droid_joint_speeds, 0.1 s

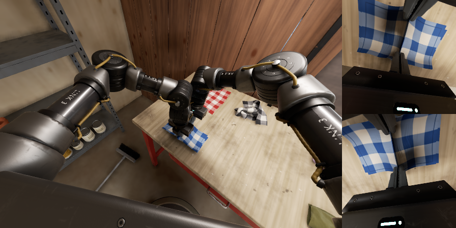R joints 94 -5 -126 65 -56 26 12, 562 -18 863, -12 6 -99, 46 89 0, 2. L joints 88 5 -107 100 -70 -13 156, 478 26 862, 13 -6 -99, -46 -89 0, 2. Torso joints 755. Base. Camera 125 14 1446, 63 12 -77, 18 -98 0

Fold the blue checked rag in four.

[0.08, 0.03, 0.04, 0.07, -0.05, 0.02, 0.02, 1.00, 0.07, 0.01, 0.06, 0.06, -0.06, 0.07, 0.05, 1.00, 0.000, 0.000, 0.000, 0.00]
